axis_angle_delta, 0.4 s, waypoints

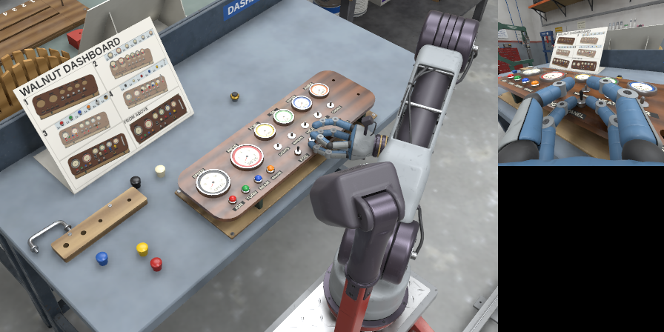R 628 -277 95, 87 49 -1, 49 -87 0, 17, tips 18 -16 146, 18 16 147, -18 15 149, -18 -14 149. Base. Camera 0 626 1184, 46 -48 -74, -72 -69 0

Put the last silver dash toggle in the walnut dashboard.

position: 0.0 0.0 0.3; rotation: 1.00 0.00 0.02 0.7; gripper: 1.8; thumb: 0.0 0.0 0.0; index: 0.0 0.1 0.0; middle: 0.0 0.1 0.0; ring: 0.0 -0.1 0.0
base: 0.0 0.1 0.0
